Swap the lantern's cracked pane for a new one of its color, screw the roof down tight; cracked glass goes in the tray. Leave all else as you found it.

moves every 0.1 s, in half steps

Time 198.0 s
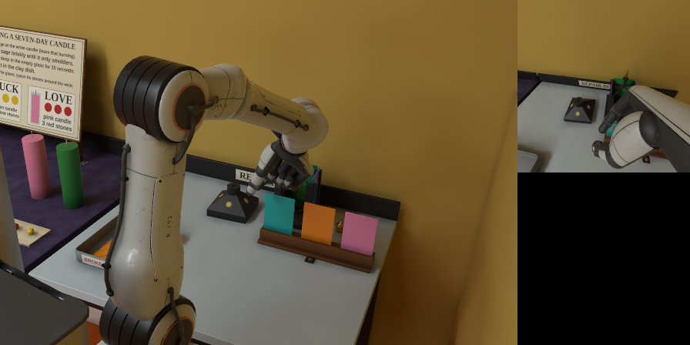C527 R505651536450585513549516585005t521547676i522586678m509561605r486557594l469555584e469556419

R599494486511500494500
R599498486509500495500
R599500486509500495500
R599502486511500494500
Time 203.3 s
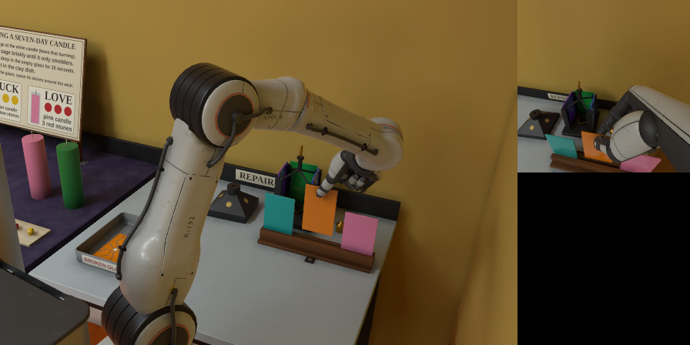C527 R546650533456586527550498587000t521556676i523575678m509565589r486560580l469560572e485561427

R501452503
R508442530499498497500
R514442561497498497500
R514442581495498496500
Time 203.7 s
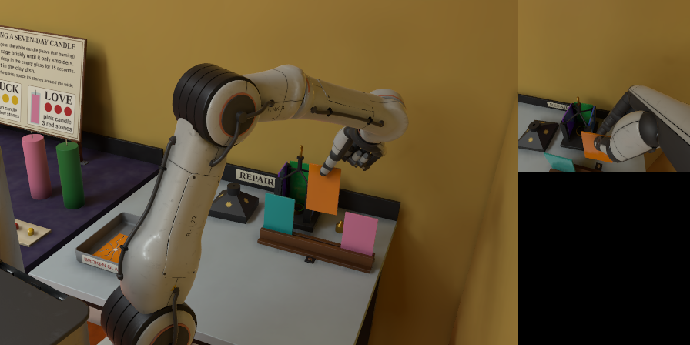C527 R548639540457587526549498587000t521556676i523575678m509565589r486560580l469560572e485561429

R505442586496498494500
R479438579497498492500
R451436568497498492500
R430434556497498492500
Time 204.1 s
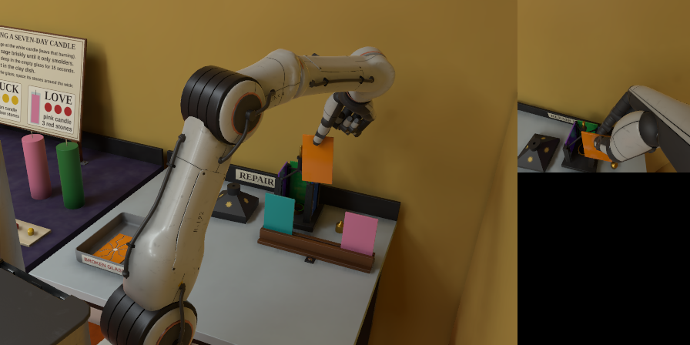C527 R543625559462590521547500588000t521556676i523575678m509565589r486560580l469560572e487564437

R425444549499498493500
R434474538498498495500
R448506527498498495500
R474530514
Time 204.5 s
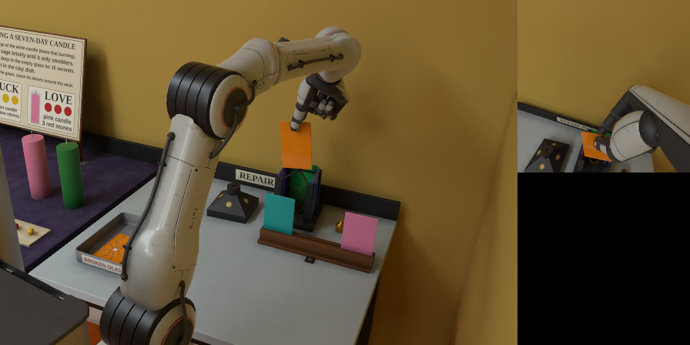C527 R530622567466592518545499589000t521556676i523575678m509565589r486560580l469560572e482563439

R491536500502500501500
R500524496
hold
hold
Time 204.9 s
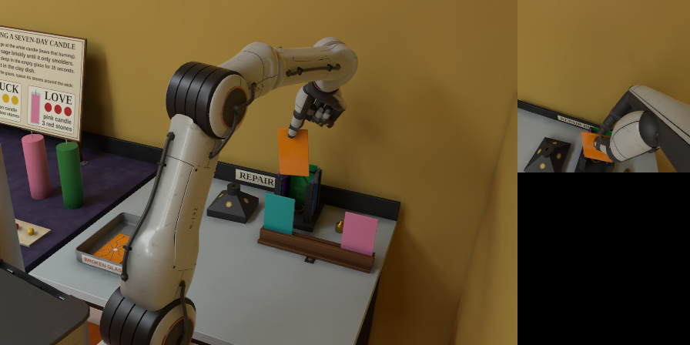C527 R529626567465592519546499589000t521556676i523575678m509565589r486560580l469560572e482563439

hold
R501498498
hold
R501498498
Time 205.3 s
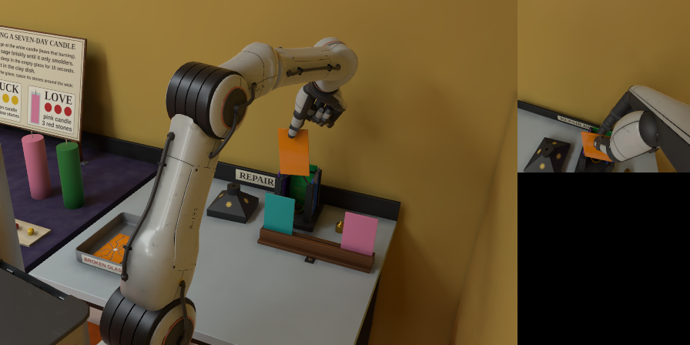C527 R530626567465592519546499589000t521556676i523575678m509565589r486560580l469560572e482563439

R502498496
hold
Rt502513496i502488496r499501499
hold
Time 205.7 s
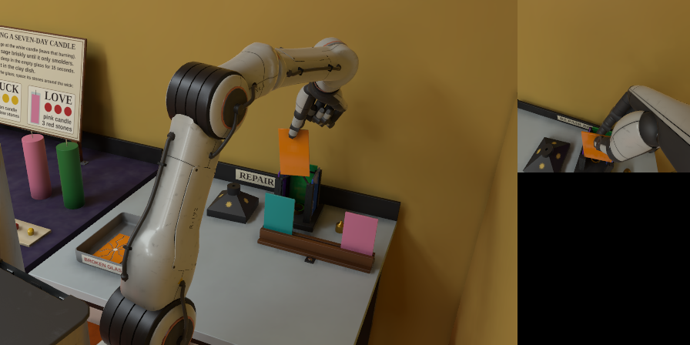C527 R530626567465592519546499589000t521556676i523576678m509565589r486561580l469560572e482563439

hold
R500504500499504497500
R499512502497506497500
R497512501499504497500
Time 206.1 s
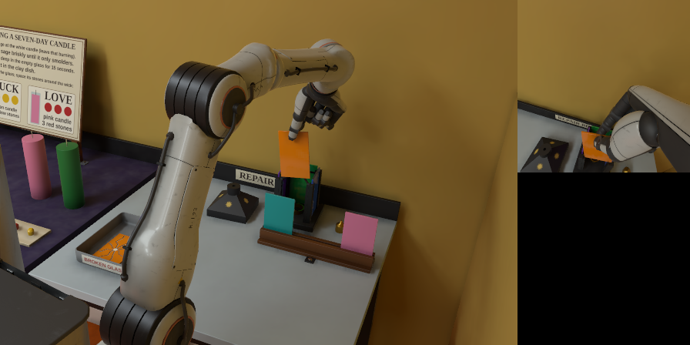C527 R530628568467593519548500588000t521556676i523576678m509565589r485561579l469560572e481563439

R498510499
R499506497
R499508497
R499508497
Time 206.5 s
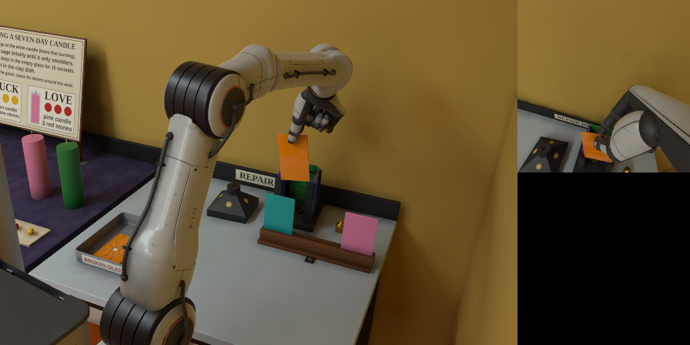C527 R530631568467593519548499588000t521556676i523576678m509565589r485561579l469560572e481563439

R499506497
hold
R499498497
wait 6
R497500497
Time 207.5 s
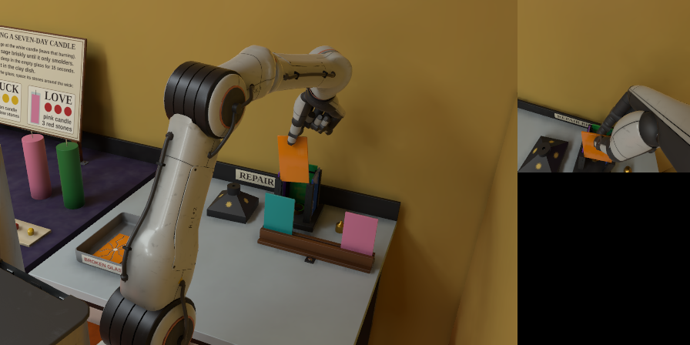C527 R530632568467593519548499588000t521556676i523576678m509565589r485561579l469560572e481563439

R495504496504500502500
R500508496505498504500
R507510494504500506500
R514510493505500509500
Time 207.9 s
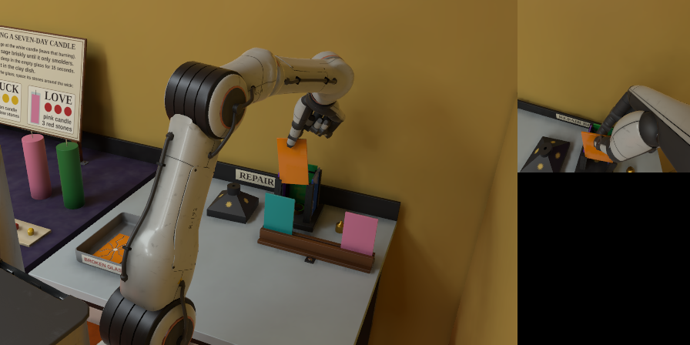C527 R530633568465591521548498588000t521556676i523576678m509565589r485561579l469560572e481563439

R515510491504500511500
R512510492502500510500
R510508493503500508500
R506504496
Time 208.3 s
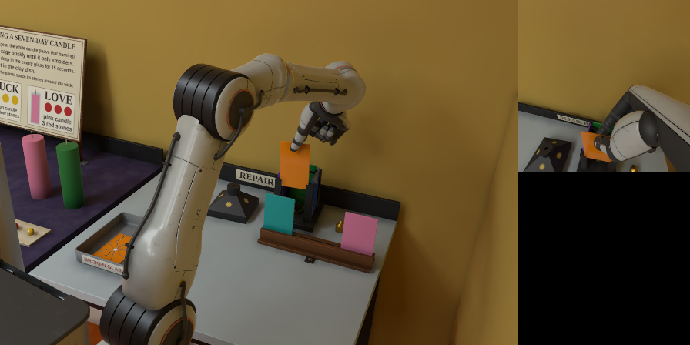C527 R532636567458588523548500588000t521556676i523576678m509565589r485561579l469560572e484564440

hold
hold
hold
R502516495501500503500
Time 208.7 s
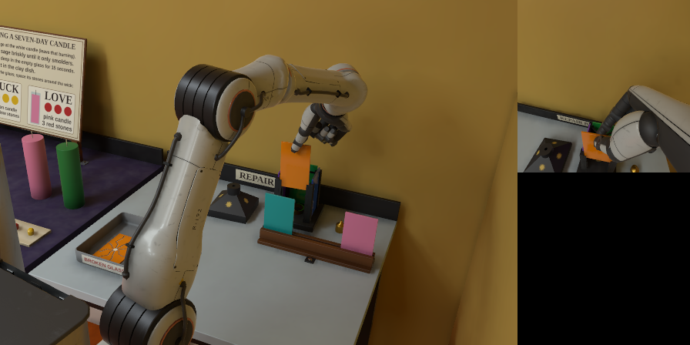C527 R532636567458588523548500588000t521556676i523576678m509565589r485561579l469560572e485564440

R505534494504502506500
R507550494
R504554495501500503500
R499556497
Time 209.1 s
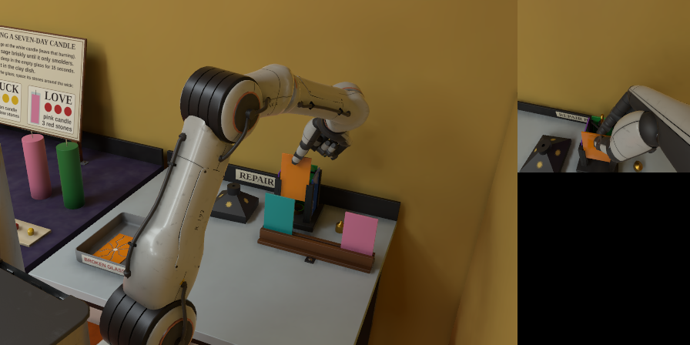C527 R533646566455586525548500588000t521556676i523576678m509565589r485561579l469560572e487566441

R499556497
R499552497
R499546497
R499532497
